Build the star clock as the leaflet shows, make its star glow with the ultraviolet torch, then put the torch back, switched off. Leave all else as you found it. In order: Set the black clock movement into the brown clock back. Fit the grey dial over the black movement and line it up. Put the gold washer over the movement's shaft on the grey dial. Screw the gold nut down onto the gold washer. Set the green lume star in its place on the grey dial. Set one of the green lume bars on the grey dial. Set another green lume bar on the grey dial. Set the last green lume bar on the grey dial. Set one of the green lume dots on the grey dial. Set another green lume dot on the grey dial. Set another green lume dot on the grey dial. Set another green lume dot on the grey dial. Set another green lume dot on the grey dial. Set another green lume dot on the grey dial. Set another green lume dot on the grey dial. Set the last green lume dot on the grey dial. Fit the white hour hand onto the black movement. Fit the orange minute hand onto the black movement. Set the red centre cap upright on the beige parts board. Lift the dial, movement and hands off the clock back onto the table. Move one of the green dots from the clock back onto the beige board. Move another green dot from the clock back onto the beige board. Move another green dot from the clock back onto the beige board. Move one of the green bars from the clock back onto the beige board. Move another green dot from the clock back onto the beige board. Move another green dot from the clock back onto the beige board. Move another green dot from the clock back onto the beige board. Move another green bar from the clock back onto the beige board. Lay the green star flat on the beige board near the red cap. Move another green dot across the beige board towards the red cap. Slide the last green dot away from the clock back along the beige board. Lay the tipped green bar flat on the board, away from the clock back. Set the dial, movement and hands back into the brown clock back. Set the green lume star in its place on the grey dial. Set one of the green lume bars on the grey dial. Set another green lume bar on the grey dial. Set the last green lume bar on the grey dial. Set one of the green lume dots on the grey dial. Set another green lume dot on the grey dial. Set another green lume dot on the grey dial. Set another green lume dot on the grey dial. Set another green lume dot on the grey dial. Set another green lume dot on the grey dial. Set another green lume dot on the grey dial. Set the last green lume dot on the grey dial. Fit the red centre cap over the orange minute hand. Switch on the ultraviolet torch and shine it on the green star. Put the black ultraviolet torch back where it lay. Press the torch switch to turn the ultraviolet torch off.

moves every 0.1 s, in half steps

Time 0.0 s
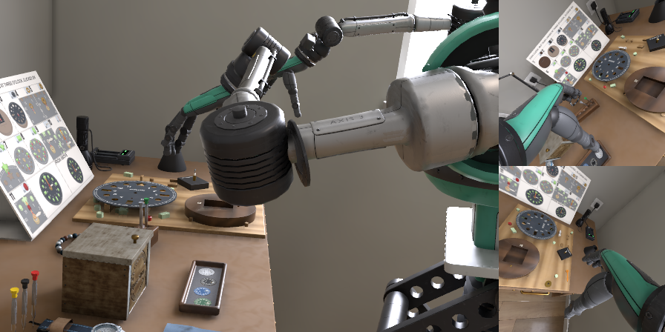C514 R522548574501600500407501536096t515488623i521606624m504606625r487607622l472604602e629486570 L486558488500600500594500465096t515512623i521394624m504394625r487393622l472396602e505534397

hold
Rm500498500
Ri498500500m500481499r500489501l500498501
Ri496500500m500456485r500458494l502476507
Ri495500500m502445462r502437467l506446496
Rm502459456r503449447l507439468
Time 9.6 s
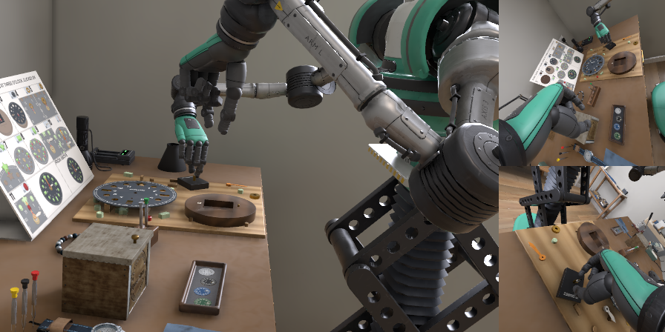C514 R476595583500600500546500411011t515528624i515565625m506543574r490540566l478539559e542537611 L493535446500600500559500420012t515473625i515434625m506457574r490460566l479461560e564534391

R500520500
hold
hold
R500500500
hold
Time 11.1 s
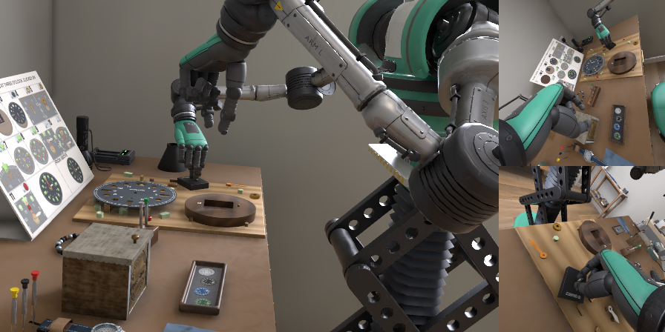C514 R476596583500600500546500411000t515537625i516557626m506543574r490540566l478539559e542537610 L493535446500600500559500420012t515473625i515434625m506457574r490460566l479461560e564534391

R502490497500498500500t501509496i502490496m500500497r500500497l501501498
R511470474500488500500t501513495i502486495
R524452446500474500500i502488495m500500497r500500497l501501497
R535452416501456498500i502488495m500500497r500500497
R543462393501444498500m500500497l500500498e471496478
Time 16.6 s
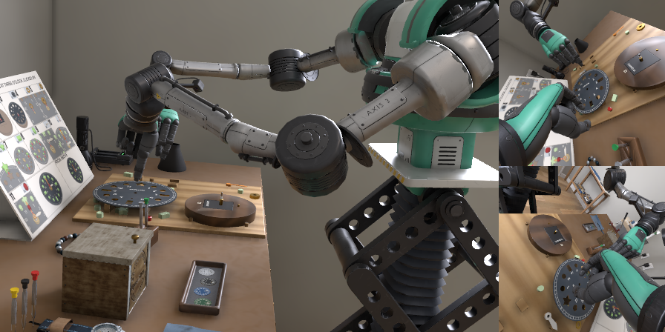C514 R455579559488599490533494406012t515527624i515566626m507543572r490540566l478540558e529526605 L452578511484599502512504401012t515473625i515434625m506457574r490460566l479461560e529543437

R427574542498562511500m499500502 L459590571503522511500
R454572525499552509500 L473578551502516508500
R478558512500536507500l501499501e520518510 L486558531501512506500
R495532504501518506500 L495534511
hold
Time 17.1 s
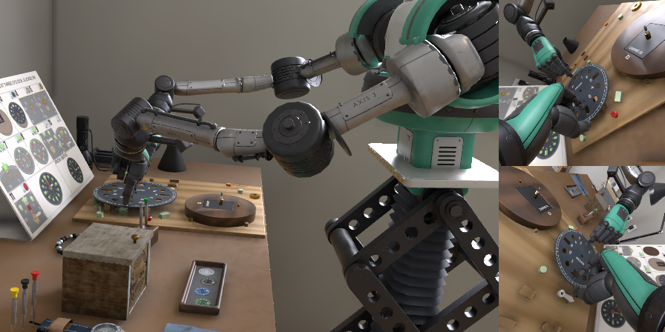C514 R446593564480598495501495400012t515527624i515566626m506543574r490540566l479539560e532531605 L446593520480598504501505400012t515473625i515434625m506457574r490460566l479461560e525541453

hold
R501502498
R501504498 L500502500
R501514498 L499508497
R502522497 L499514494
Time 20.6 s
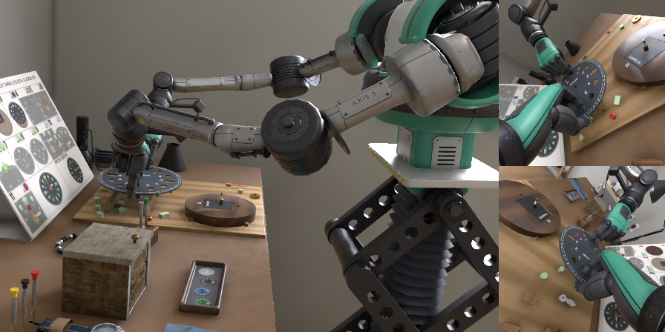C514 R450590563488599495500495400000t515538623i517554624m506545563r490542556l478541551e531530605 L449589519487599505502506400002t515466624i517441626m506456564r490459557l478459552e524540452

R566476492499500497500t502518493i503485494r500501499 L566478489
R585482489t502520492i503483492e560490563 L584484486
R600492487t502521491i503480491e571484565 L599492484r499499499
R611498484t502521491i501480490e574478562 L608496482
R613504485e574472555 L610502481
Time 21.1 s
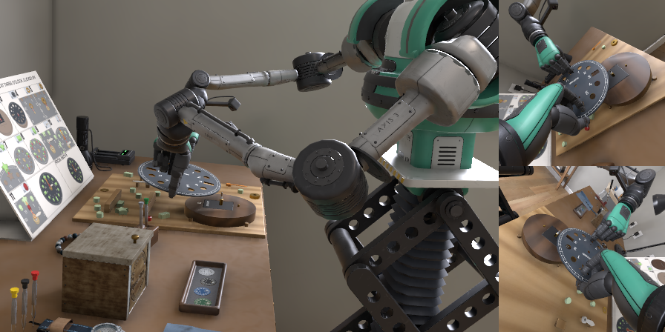C514 R474587559488599495500495400000t514542622i518552623m506545563r490543556l478541551e548527620 L473586515488599505502505400003t515466624i517441626m506455563r490458556l478458551e536551436

R610508486t504521491i503480490 L608506482
R597508487 L595506483
R582508489 L581508487
R557506495 L557506491
R534504498 L536504494
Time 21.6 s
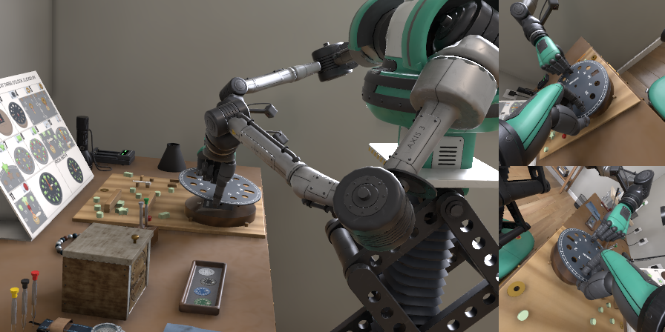C514 R495589556488599495501495400000t513542622i517552623m506545563r490543556l478541551e561519629 L494587512488599505502506400003t515466624i517441626m506455563r490458556l478458551e550557424

R517502499 L517502496
hold
Lt505472488r500499500
hold
R496500502499500497500 L498500499499500497500
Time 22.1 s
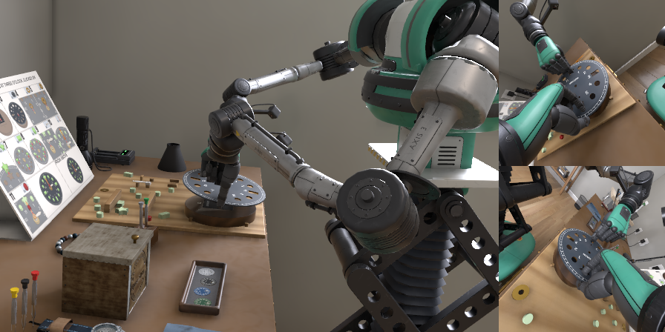C514 R496589556489599494501494400000t513542622i517552623m506545563r490543556l478541551e563518630 L495588512489599505502505400003t516466624i517441626m506455563r490457556l478458551e551557423

R492506502501500484500 L493504500498500485500
R488512504501500472500 L487508502498500473500
R489512503500500477500 L490510501500500477500
R494510501 L496508500499500490500
L500504500
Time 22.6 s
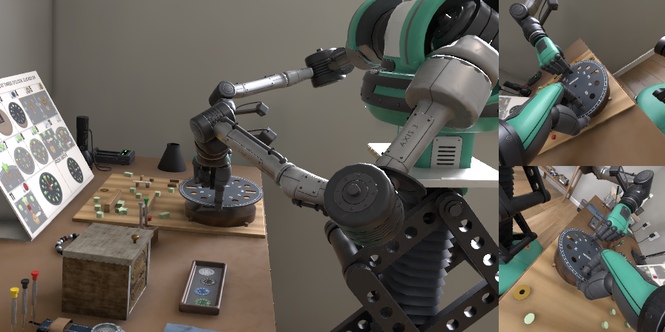C514 R495592556504600494500494400000t514542622i517552623m506545563r490543556l478541551e558524627 L494590512503600504503504400003t517466624i517441626m506455563r490457556l478458551e548556427

R503500502
hold
hold
R500504500 L500504500
R500508500501500503500 L501510498501500503500
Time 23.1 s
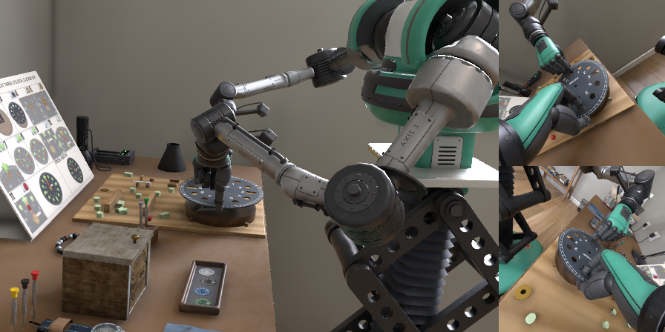C514 R495592556503600494500494400000t514542622i517552623m506545563r490543556l478541551e558524627 L494591513503600504503504400003t517466624i517441626m506455563r490457556l478458551e548556427

R502512501 L503512499
R502512501 L503512499
R500510500 L500510500
R500508500 L500508500
R500504500 L500504500
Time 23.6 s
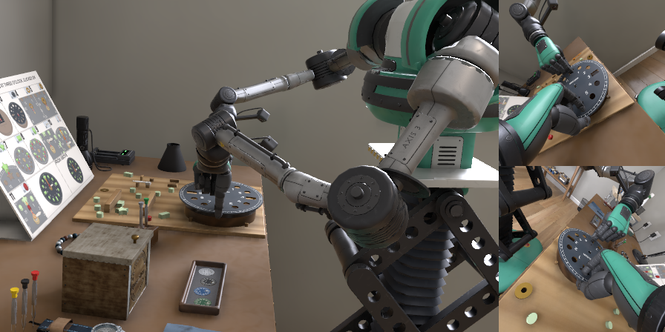C514 R495595557502600494500494400000t514542622i517552623m506545563r490543556l478541551e558525626 L494594513502600505503505400003t517466624i517441626m506455563r490457556l478458551e549557427

R500502500 L501502498
hold
hold
hold
R502502501 L500500500
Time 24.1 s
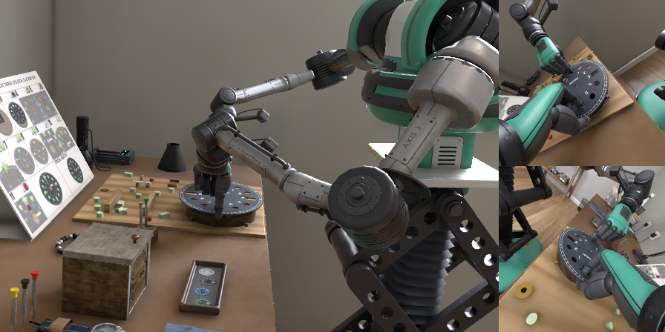C514 R495595556502600494500494400000t514542622i517552623m506545563r490543556l478541551e558525626 L494594513501600505503505400003t517466624i517441626m506455563r490457556l478458551e549557427

L502502501
hold
hold
L500498500
hold
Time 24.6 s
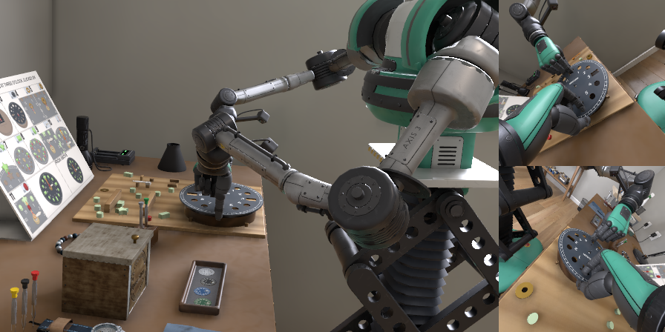C514 R495596557502600494500494400000t514542622i517552623m506545563r490543556l478541551e558525626 L494595513501600505503505400003t517466624i517441626m506455563r490457556l478458551e549557427

R500500500i504480490
Rt503514494i502487494m500500502r500499502l500499501
R499500502t502500500i500501500m500499505r500499504l501499503
Rt501490502i498510502m500497508r500498508l501498507
R501498503t501488502i498511502m500499509r500499505l500499505
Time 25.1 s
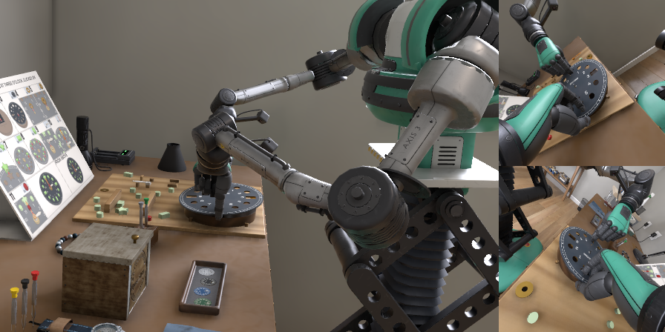C514 R495596557502600494500494400000t514537623i516557624m506543569r490541562l479540555e558525626 L494594513501600505503505400003t517466624i517441626m506455563r490457556l478458551e549557427

Rt501488502i498511502m500500506l500499503
Rt501495501i499509502m500501503r500500502l500500502
Rt500499500m500501502
Rt500502500m500500501r500500502l500500502
Ri499506501r500500502
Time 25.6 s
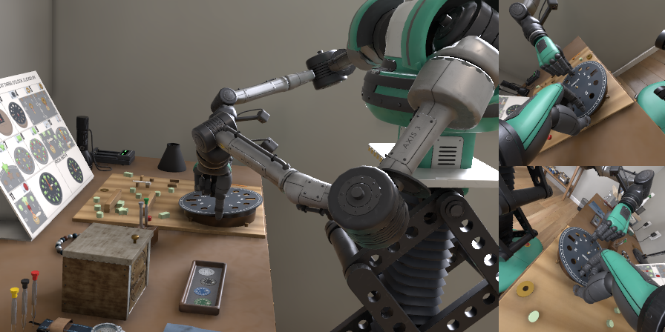C514 R495596557502600494500494400010t515530625i515565626m506544574r490540565l478539559e558525626 L494594513501600505503505400003t517466624i517441626m506455563r490457556l478458551e549557427

Rt500501500
Rt500498500i499505500 Lt502479492i503522491
Rt500497500i499505500 L500500500t501493498i501508498
R500498500 L500502500t500501500i499500500
R500498500 Lt500502500i498499499
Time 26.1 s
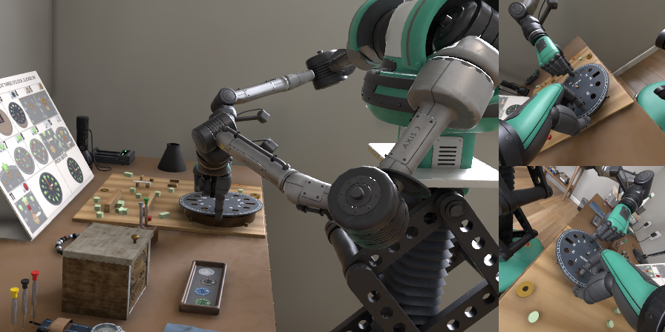C514 R495596557502600494500494400014t515528625i515570626m506543574r490540566l478539559e558525626 L494595513501600505503505400005t517467625i517439626m506455563r490457556l478458551e549557427

Lt500502500i499499499
Ri500498500 Lt500502500i499498500
Lt500505500i499495500m500500502r500501501l500501501
Ri500497500 Lt499505500i498494500m500501506r500500503l500500503
Lt499503500i499496500m500501504r500501504l501502505
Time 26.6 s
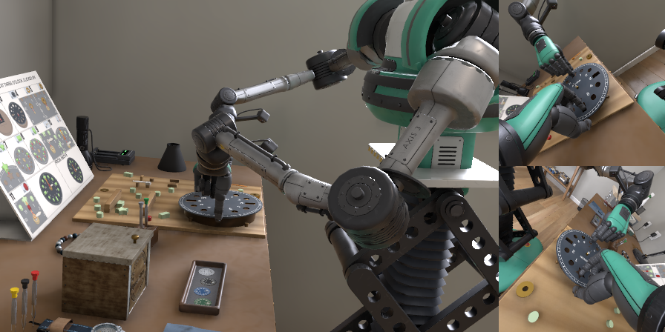C514 R495596557502600494500494400013t515527625i515568626m506543574r490540566l478539559e558525626 L494595513502600505503505400013t516473625i516433626m506456567r490458558l478459553e549557427

Li499499500m500502505r500503504l500501503
Lt499500500m500502504r500503504l501502504
Lr500502504l501501504
R501502498 L500496500m500500502r500500502l501501503
R502504497 L500490500m500499502r500500502
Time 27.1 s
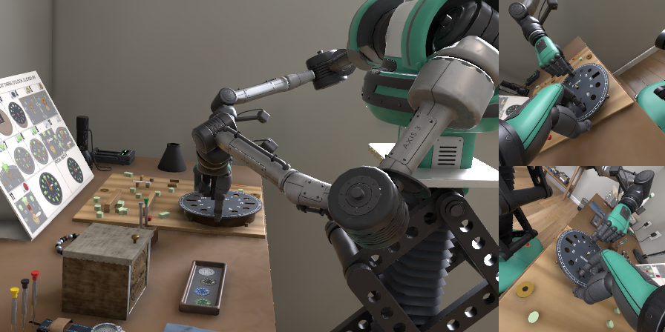C514 R495596557502600494500494400012t515527625i515567626m506543574r490540566l478539559e558525626 L494594513501600505503505400013t515473625i515433626m507458571r490461564l479461559e549557427

L500484500l500500501
R500504500500498500500 L499474497m500499502r500500502
R489504498500486500500i500500499 L499450490500496500500r500499501
R476502497502470501500 L500426477500490500500r500499501
R459502494503450502500 L498412457498484499500m500499501
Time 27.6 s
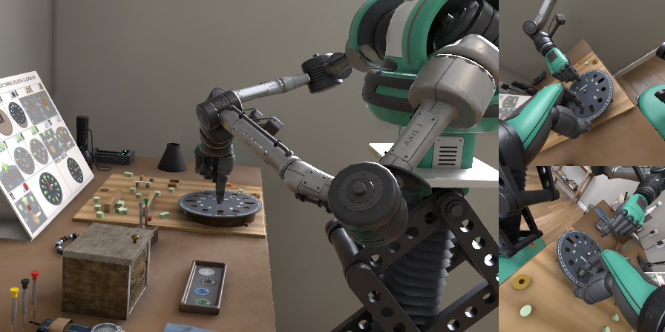C514 R493596556502600495515494401012t515527625i515565625m506543574r490540566l478539559e555527624 L495582509501600505507505400013t515473625i515433626m507457573r490460566l478461560e548555425

R447502486503436502500i500502500e413530435 L495404436497480501500
R445500475505428503500 L493406423497476501500
R446500469505426503500 L496410415498476499500
R453500462503426502500i499502501 L496416411497476498500
R459500456502428504500 L496420408497476498500
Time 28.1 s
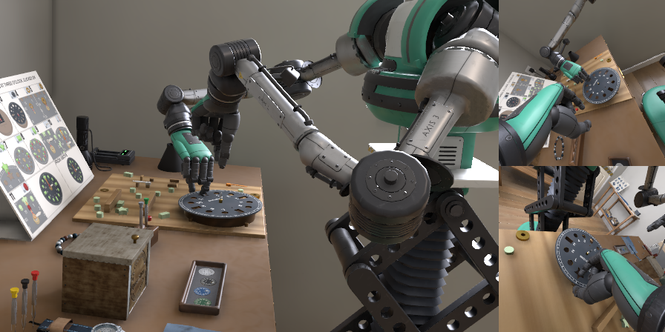C514 R480596549503600498571496429012t515527625i516565625m506543574r490540566l478539559e532533603 L494558489499600503528503404014t515473625i515433626m507456574r490460566l478461560e550548411

R465500450503428507500 L496424404497476498500
R473500448503430507500i498503501 L497426402498476499500
R482502453502440504500 L496430399498476499500
R489502465501456503500 L496434396497476498500
R495502481501476503500 L495440391497476498500e532464456
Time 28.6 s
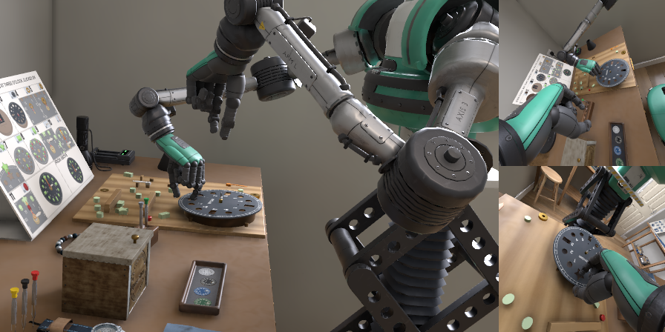C514 R475596539501600500596499473012t515527625i515567626m506543574r490540566l478539559e519530582 L493540463499600501548501412014t515473625i515433626m507456574r490460566l478461560e556537397

L494450395497476498500
L496474415497482498500
L496496441498486499500
L497506470
L499504490
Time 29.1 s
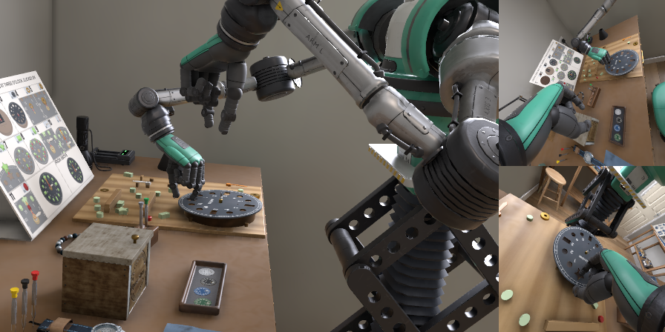C514 R475596539501600500597500474012t515527625i515567626m506543574r490540566l478539559e519530581 L493535447499600500559500419014t515473625i515433626m507456574r490460566l478461560e565533390

hold
hold
R498500492
R497498486
R498498485i499501500
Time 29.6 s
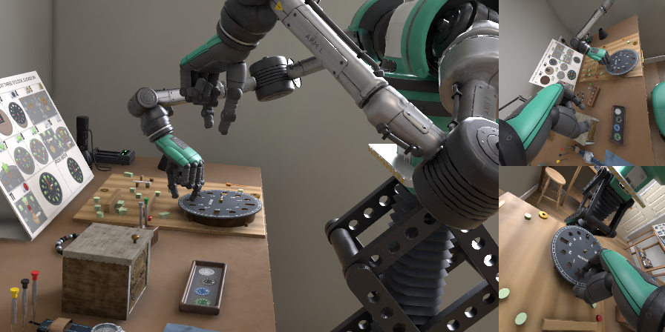C514 R474595537500600500597500474013t515527625i514568626m506543574r490540566l478539559e518530579 L493535447500600500559500419014t515473625i515433626m507456574r490460566l478461560e565533390

R498500487
R500500488i500499500
R500498488
R500500496i500499500
R501500503e496492502
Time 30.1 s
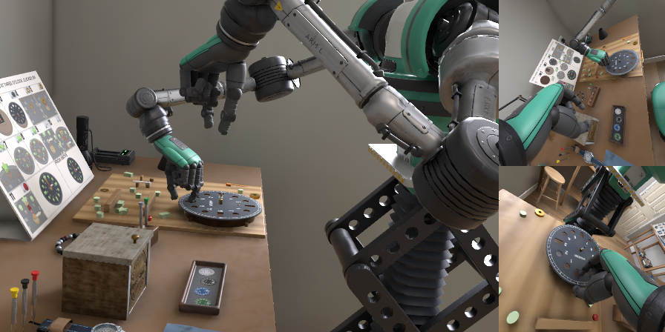C514 R474595535500600500597500474012t515527625i515566626m506543574r490540566l478539559e518530578 L493535447500600500559500419014t515473625i515433626m507456574r490460566l478461560e565533390

Re497492505
hold
hold
hold
R500496500
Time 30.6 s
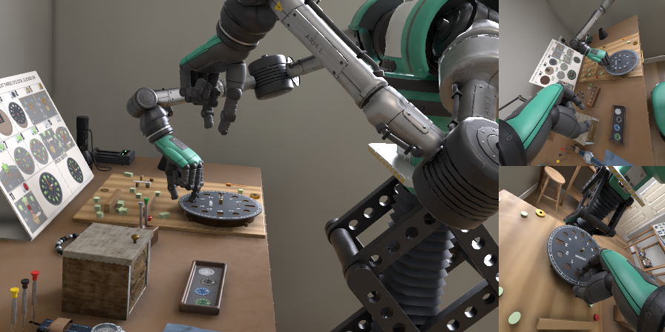C514 R474595535500600500597500474012t515527625i515567626m506543574r490540566l478539559e518529578 L493536447500600500559500419014t515473625i515433626m507456574r490460566l478461560e565533390

R500490500
R500484500
R500478500
R500470500
R502464501
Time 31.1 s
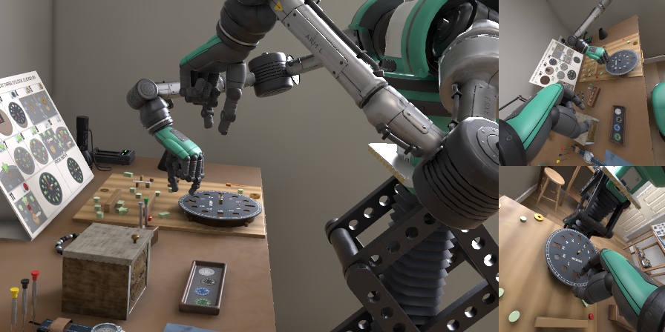C514 R474590535500600500597500474012t515527625i515567626m506543574r490540566l478539559e517528580 L493535447500600500559500419014t515473625i515433626m507456574r490460566l478461560e565533390

R502466501
R500470500
R500482500
hold
hold
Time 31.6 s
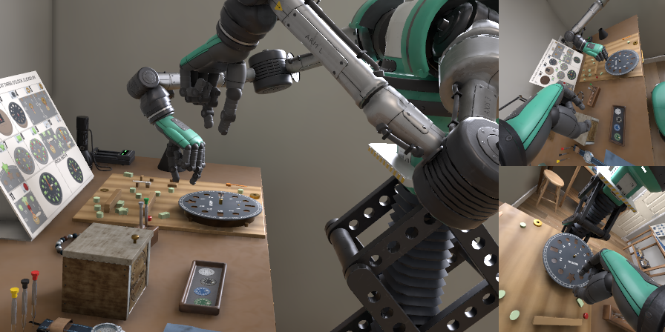C514 R474585535500600500597500474012t515527625i515567626m506543574r490540566l478539559e517526582 L493536447500600500559500419014t515473625i515433626m507456574r490460566l478461560e565533390

hold
Rt500496501i500506501
Rt500484502i500518502
Rt500470501i500531500
Rt500467498i500529498
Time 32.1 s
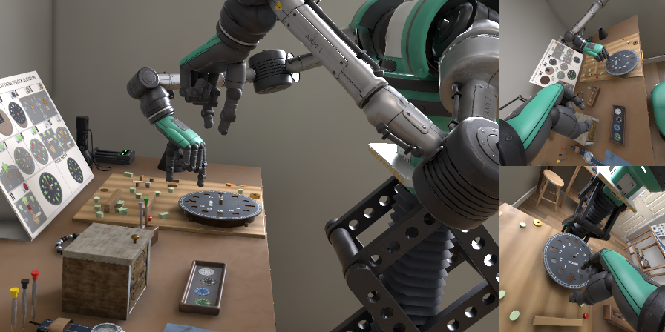C514 R474585535500600500597500474047t515506627i515591627m506543574r490540566l478539559e517526582 L493535447500600500559500419014t515473625i515433626m507456574r490460566l478461560e565533390

Rt500475496i500521496
hold
hold
hold
R491490504500510500500t500503501i500498501
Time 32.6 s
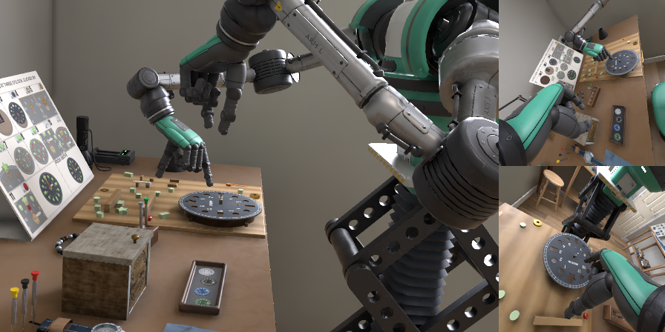C514 R474585535500600500596500474072t515488623i515606624m506543574r490540566l478539559e517526582 L493535447500600500559500419014t515473625i515433626m507456574r490460566l478461560e565533390

R480484509500522500500t500508502i500492502
R467488515500536500500t500511502i500489502
R460494520500548500500t500512501i500488501
R457500520500554500500t500509498
R457504520500556500500t500508494
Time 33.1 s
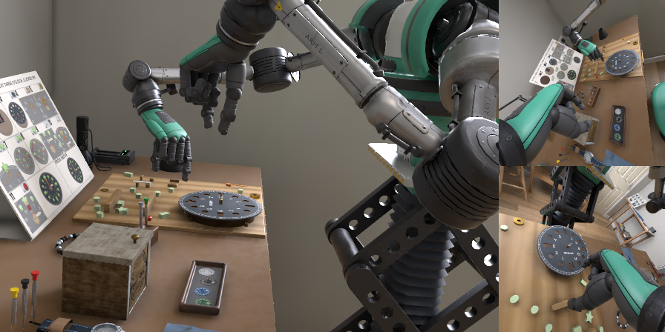C514 R465583539501600500579500439048t515503624i515590626m506543574r490540566l478539559e517525583 L492535447500600500559500419014t515473625i515433626m507456574r490460566l478461560e565533390

R457506520500556500500t500509488i500495491
R457506520499554502500t501511484i500492486
R458508519499554502500t501510487i501490483
R460510520499554502500t501512493i501491489e506500520
R459510521500554500500t501510497i502490495
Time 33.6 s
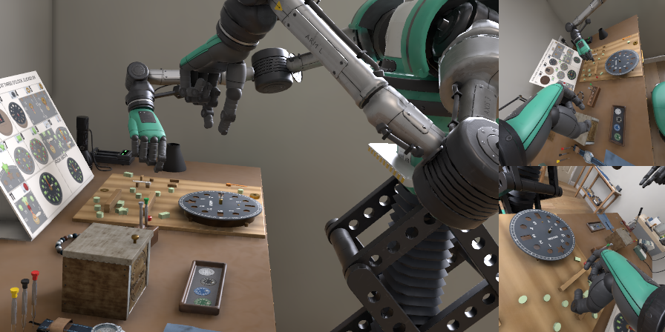C514 R454585545501600500541500409024t516520607i516576608m506543574r490540566l478539559e518526586 L493535447500600500559500419014t515473625i515433626m507456574r490460566l478461560e565533390

R457510520500556500500t501505499i502490499
R458512519499556502500i501495500
R460512520499554502500t500499500i500496500
R460512520501554503500
R460512520501554503500t500503500i500498500
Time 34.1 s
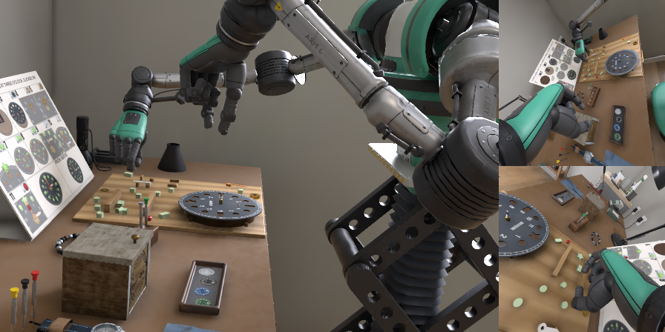C514 R443589550500600500492500400017t517523606i517567608m506543574r490540566l478539559e521528590 L493536447500600500559500419014t515473625i515433626m507456574r490460566l478461560e565533390

R460514520500554500500t500504500
R460516520500556500500t500501499i500498499
R461516518501556503500t500503499i501495498m500500498r500500498l501500499
R462518519501554503500t500499500i500499500m500501500r499500500l501500501e508502514
R463520517500554500500t500503500i500498500m500500499r500500499l501500500e505500508
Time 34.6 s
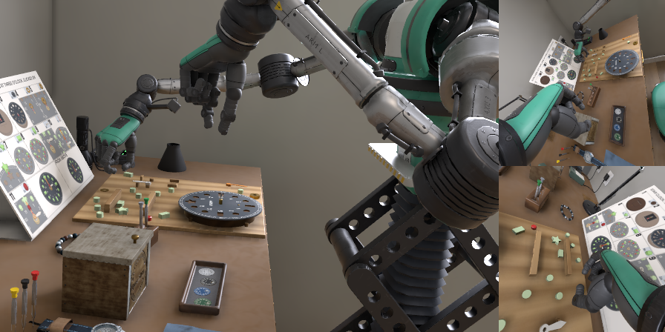C514 R433593555500600500445500416013t517526606i518564607m506544573r490540565l479539559e523529593 L493535447500600500559500419014t515473625i515433626m507456574r490460566l478461560e565533390

R462520516500554500500t500501501i499503501m500500501r500500501l500500501
R464524516502554501500
R467524515501552503500
R478524510501542503500
R488520504502530501500
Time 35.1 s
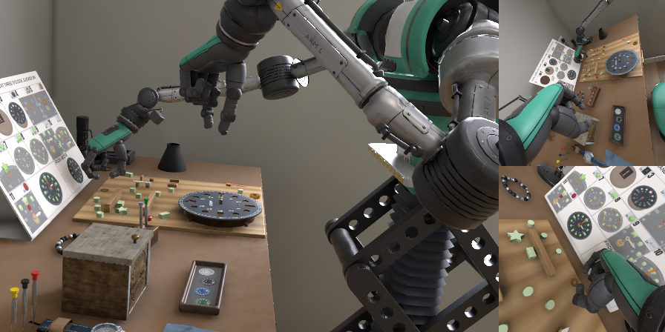C514 R425599559500600499415500448012t517528607i517567608m506543574r490540566l479539560e523530592 L493535447500600500559500419014t515473625i515433626m507456574r490460566l478461560e565533390

R496512500502516501500
R498504499500506500500
hold
hold
R504512500
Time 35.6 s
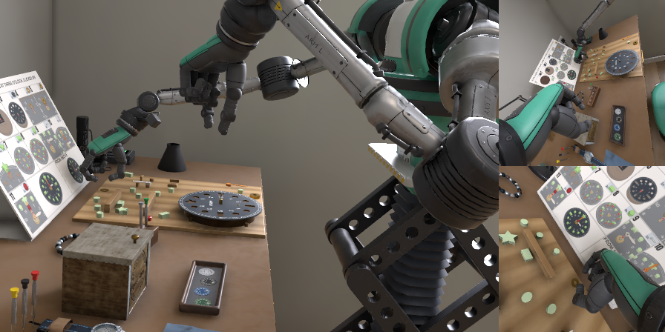C514 R424600559500600500412500452012t517528607i517567608m506543574r490540566l479539560e523531591 L493535447500600500559500419014t515473625i515433626m507456574r490460566l478461560e565533390

R506524501
R504526500
R502520501
R500516500
R500512500
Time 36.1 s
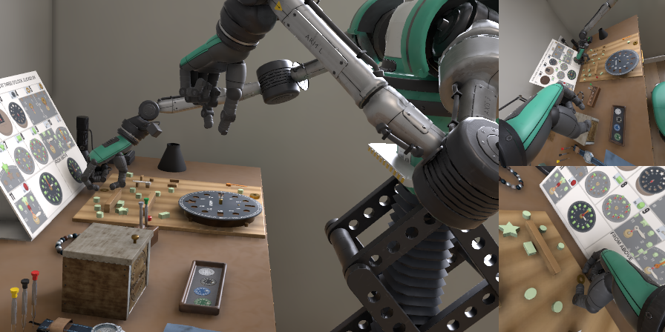C514 R425606559500600500412500452012t517528607i517567608m506543574r490540566l479539560e523533589 L493536447500600500559500419014t515473625i515433626m507456574r490460566l478461560e565533390

R500506500
hold
Rt501499500
hold
Rt501503500i500497500
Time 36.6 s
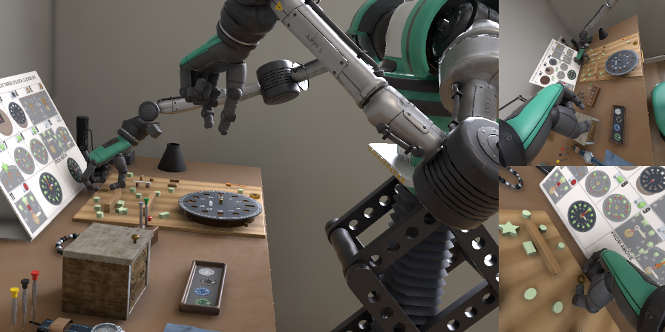C514 R425606559500600500412500452013t517527606i517567607m506543574r490540566l479539560e523533588 L493535447500600500559500419014t515473625i515433626m507456574r490460566l478461560e565533390

R502500501t500505500i500495500
hold
R500500500t500503500i500495500
Ri500495500
Rt500498500i500500501
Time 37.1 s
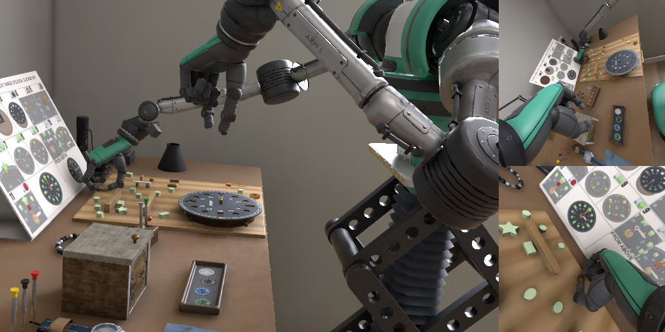C514 R425606559500600500412500452006t517531607i518561608m506543574r490540566l479539560e523533589 L493535447500600500559500419014t515473625i515433626m507456574r490460566l478461560e565533390

Rt500500499i500498499l500500499
R502502501t501502498i501496498m500500497r500500497l500500497
Rt501506497i501493497l501500497
Rm500500497r500500497
Rt500506498m500500497r500500497l501501498
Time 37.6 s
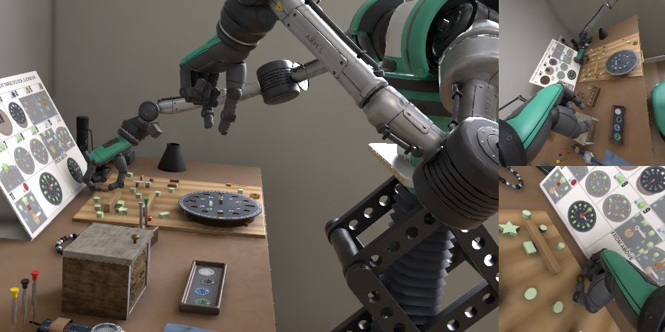C514 R425606559500600500412500452005t518532606i518561608m506543571r490540563l479539557e523533589 L493535447500600500559500419014t515473625i515433626m507456574r490460566l478461560e565533390

Rm500500497l501500498
R500500500m500500497r500500497l500500498
R500496500i501493497m500500497r500500497l500500498
R503486499
R521464492500496500500m500500497r500501497l500501498
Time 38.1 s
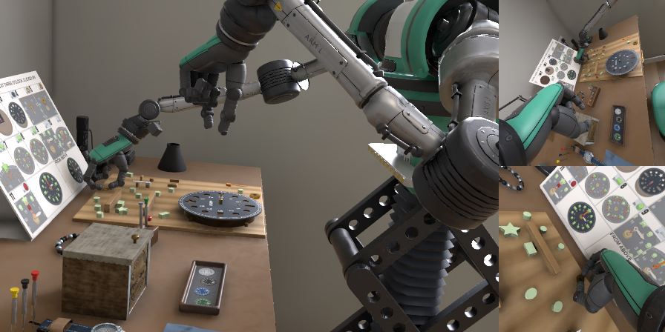C514 R425604559500600500413500452005t518532607i518561608m506543566r490540559l479540553e523533590 L492536447500600500559500419014t515473625i515433626m507456574r490460566l478461560e565533390

R547446484500492500500
R580444474500488500500e547480588
R603450467500484500500m500501498r499501499l500501499
R615460463498482499500
R619466460499482497500
